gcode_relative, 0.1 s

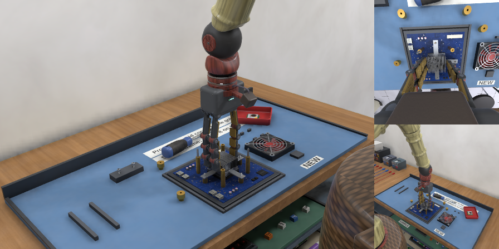R 472 131 69, 0 0 -100, 22 -98 0, 58. Camera -304 622 596, 80 -41 -43, -48 -88 -4

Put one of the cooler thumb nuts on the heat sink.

G91 G1 X0.1 Y0.2 Z6.6
